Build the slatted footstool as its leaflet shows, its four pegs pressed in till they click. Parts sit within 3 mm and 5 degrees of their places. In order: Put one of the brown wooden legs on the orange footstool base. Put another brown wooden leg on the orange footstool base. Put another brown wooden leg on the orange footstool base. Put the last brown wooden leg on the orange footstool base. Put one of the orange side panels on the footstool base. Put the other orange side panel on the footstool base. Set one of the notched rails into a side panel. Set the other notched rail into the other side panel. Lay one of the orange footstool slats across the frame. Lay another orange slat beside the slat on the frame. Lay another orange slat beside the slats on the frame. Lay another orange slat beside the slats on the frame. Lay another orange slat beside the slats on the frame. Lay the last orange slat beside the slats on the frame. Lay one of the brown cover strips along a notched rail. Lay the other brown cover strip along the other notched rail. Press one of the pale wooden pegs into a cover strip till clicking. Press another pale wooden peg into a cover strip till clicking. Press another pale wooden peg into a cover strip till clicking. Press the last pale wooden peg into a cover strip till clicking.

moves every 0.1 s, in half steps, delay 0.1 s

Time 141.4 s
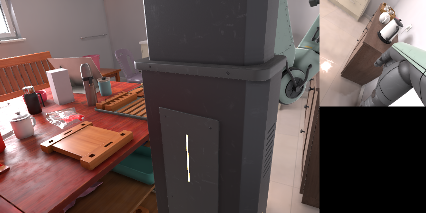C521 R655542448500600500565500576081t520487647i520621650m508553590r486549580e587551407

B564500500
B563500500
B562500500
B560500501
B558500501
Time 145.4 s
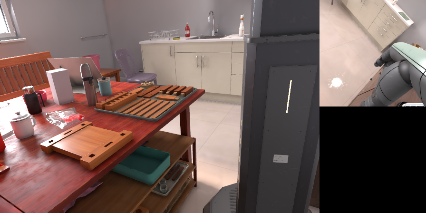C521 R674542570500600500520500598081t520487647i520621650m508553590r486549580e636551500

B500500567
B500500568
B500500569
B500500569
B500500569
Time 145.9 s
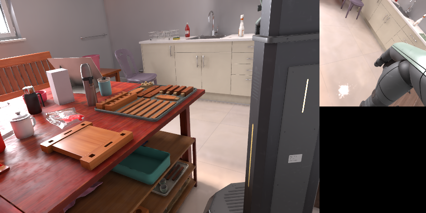C521 R643542583500600500494500600081t520487647i520621650m508553590r486549580e624551506

B500500568
B500500568
B500500567
B500500565
B500500563
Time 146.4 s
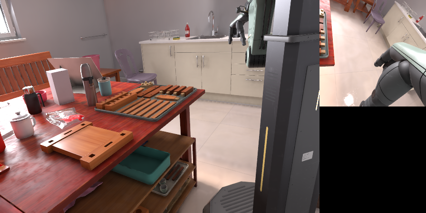C521 R606542588500600500466500594081t520487647i520621650m508553590r486549580e608551508

B500500561
B500500559
B500500556
B500500553
B500500550
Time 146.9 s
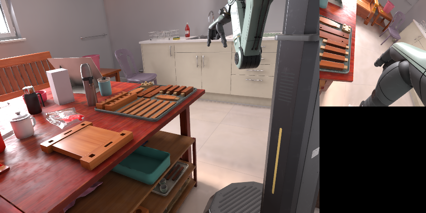C521 R579542585500600500447500585081t520487647i520621650m508553590r486549580e599551508

B500500546
B500500543
R502500500 B500500539
B500500534
B500500530
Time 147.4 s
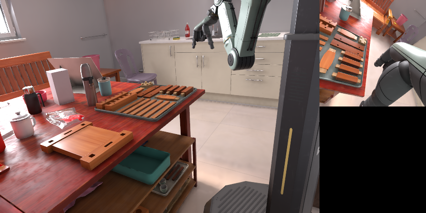C521 R558542578500600500434500575081t520487647i520621650m508553590r486549580e591551505

B500500526
B500500521
B500500516
R502500500 B500500512
B500500507
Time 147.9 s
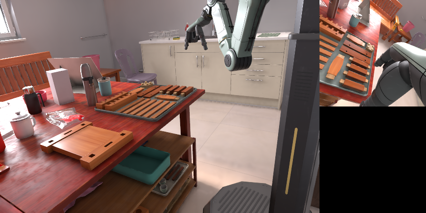C521 R549542573500600500427500569081t520487647i520621650m508553590r486549580e587551503

hold
hold
R496516506504498496500t500501500i499500500
R490538512510496494500t500504501i500497500
R485562519514494489500t500507501i500493500
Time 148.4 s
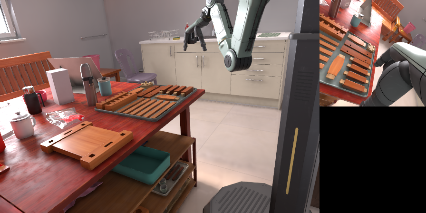C521 R547546575502600504426499567078t520489648i519619650m508553590r486549580e586552500

R481578525519492485500t500509501i500491500
R481588527523492483500t500510500i500491500
R481590529523492483500t500510500i500490500
R479590529523492483500t500511500i500490500
R479590529523490483500t500511500i500489500
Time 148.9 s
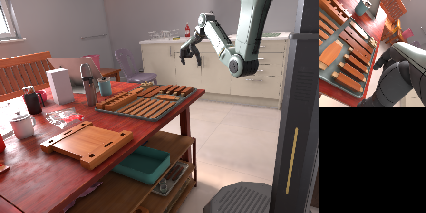C521 R543567582515597521421499562057t520502649i520605650m508553590r486549580e587554488

R481592529523490483500t500511500i500490500
R479590527525490485500t500511500i500489500
R479588527523490485500t500510500i500489500
R481584525521492485500t500510500i500495500
R485564519518494489500t500504500
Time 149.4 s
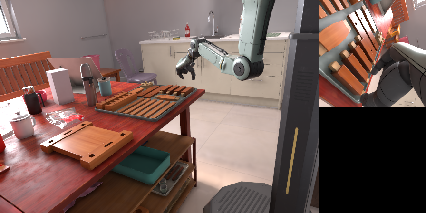C521 R538591591528587542416501555032t520519649i520588650m508553590r486549580e589555480

R490540512512496494500t500507499i501490498m500500498r500500499
R496518506506496498500t500499500i500498500m500499500r500499500
R498504502t500502500i500499500m500500501r500500501
Rt500505500i500497500m500500501r500500501
R500500500t501518497i502483496m500500497r500501497
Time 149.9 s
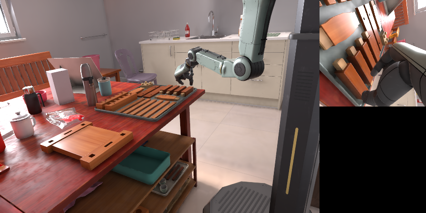C521 R536599594530582549415500552025t520524649i520585650m508552590r486548580e589556479

R500502500t500501500i500501500m500501500r500500499
R504516500i499507501m500500501r500500501
R506530500
R504530500r500500501
R502524500
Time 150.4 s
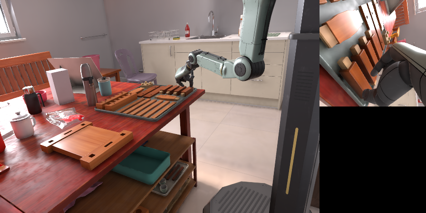C521 R537604594530582549415500552023t520527649i520585650m508552590r486549580e590556479

R502518500
R502514500
R504512498
R506514496
R506512496
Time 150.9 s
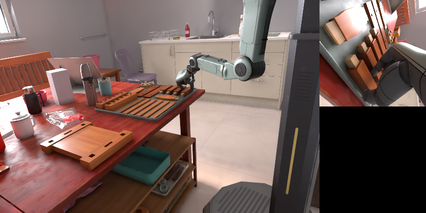C521 R538608594530582549415500552023t520527649i520585650m508552590r486549580e590556478

R504510496t500502500i500499500
R498506500t500506500i500496500
R494504502
Rt500505500i501496500
Rt500504500i501496500
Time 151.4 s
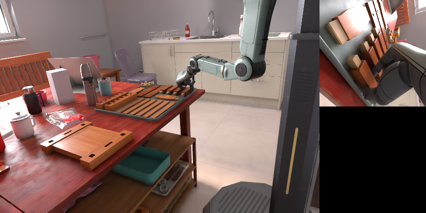C521 R538609593530582549415500552016t520532649i520581650m508552590r486549580e590556478

Rt500502500i500498500
Rt501509498i501492498m500500497r500500497
Rt502515496i502486496m500499496r500500496
R498502502t502517495i503484495
Rt501514496i502487496m500500496r500500497
Rt502516495i502485496m500500496r500500497
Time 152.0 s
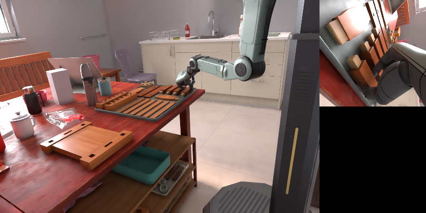C521 R538609594530582549415500552012t520534648i521579649m508551586r487549576e590556478

R500500500i502486496m500500496r500500497
Rt502513497i502488497m500500496r500501497
Rt501507499i501493499m500500496r500501497
R500498500t500505499i500495499m500500496r500501497
R500490500m500501497r500501497
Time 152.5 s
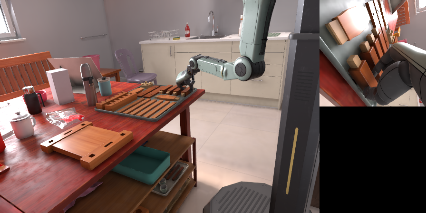C521 R538609593530582549415500552013t520533648i521580650m508552579r486550571e590556478

R500480500t501506499r500501497
R500466500m500502499r500501498
R498456494t501508499i501493499m500502499r500501499
R481454469494502504500t500510498i501491498
R462458441486502509500t500511497i501489497
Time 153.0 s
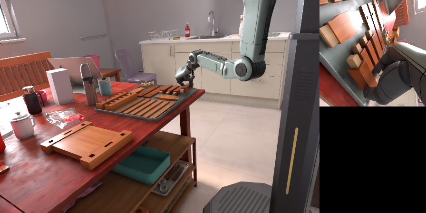C521 R536600590529583547415500552015t520533649i520580650m508554576r486551568e590556477

R453460428482500511500t501513497i502487497
R449462422480500513500t501514496i502486496
R447462418480500513500t501516496i502484496
R449464418480500513500t501517495
R447466418478500513500
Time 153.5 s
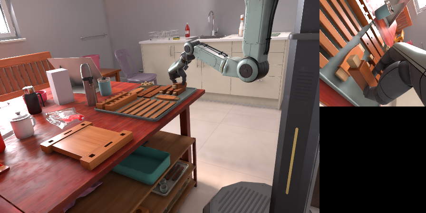C521 R523590570520592534415499552014t520534648i520579650m508554576r486551568e592556474

R447466418478500513500
R447468418478500513500
R447470416478500513500
R445472416478500513500
R445474416478500513500
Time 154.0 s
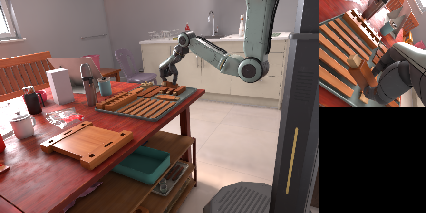C521 R508582546509598516415499553014t520534648i520580650m508554576r486551568e592556473

R445476416478500513500i503483495
R445478416478500513500
R445480414479500515500
R445482414479500515500
R445486414476500513500
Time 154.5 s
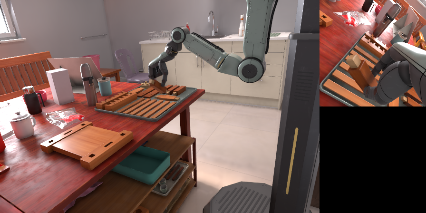C521 R493576521497600497415499553014t520534648i521580650m508554576r486551568e591556474

R445490414476500513500
R445494414479500515500
R445496414479500515500
R445498414479500515500
R443502414479500515500
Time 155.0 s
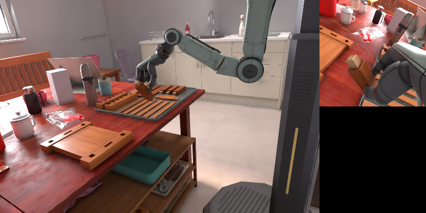C521 R478574497485596477415500553014t520534648i521580650m508554576r486551568e589556474

R443506414479500515500
R445506414479500515500
R447510414479500515500
R445512412479500515500t503516496
R445514412478500513500
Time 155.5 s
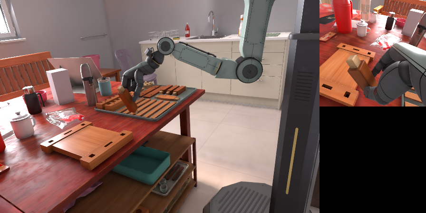C521 R462576472474587459415499553014t519534648i521579650m508554576r486551568e586556473

R445516414479500515500
R445518416479500515500
R445520414479500515500
R445522414479500515500
R447524414478500513500
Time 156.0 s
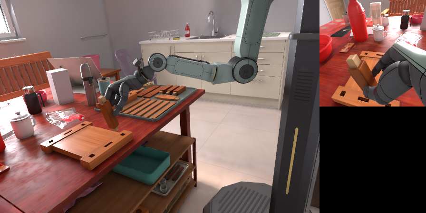C521 R446580446464574443415500553014t520534648i521579650m508554576r486551568e580555472

R445524416479500515500
R449524420481500515500
R462518437484502511500
R472510459490502506500
R487504480494500504500
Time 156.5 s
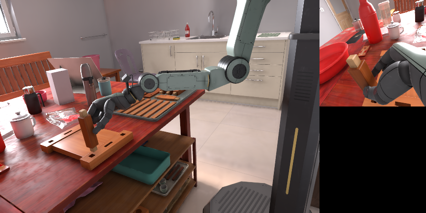C521 R434586425457559431415500553014t520534648i521579650m508554576r486551568e570553468

hold
R500500502
hold
hold
R502502502
R504506502498502502500
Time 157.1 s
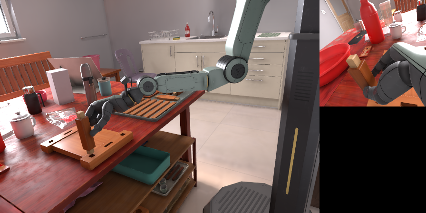C521 R432586424456557430415500553014t520534648i521579650m508554576r486551568e568553467

R504510504496502504500
R504512504496502504500
R502510502
R502508500
R500510500
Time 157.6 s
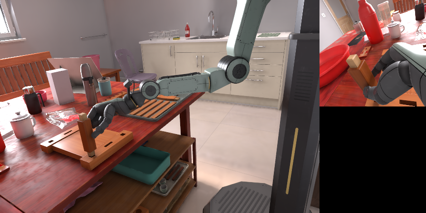C521 R433589424454554430416499554014t520534648i521579650m508554576r486551568e570553467

R500514500
R500516500
R500518500
R500516500
R500510500
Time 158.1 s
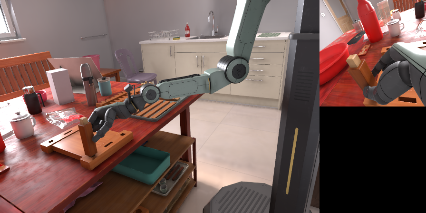C521 R433593424454554430416499554014t521534648i521579650m508554576r486551568e569553467

hold
hold
R500502502t501512497i501488497
Rt500504499i500496499
Rt500499500i500501500
hold
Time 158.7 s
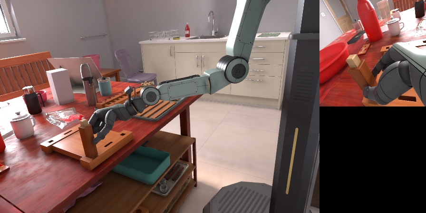C521 R433594424454554430416499554015t521533649i520580650m508554576r486551568e569553467

Ri500501500
R500500500t500499500i500501500
Rt500497500i500503500
Rt499492500i499507500m500499504r500499503
Ri499505500m500498508r500498507
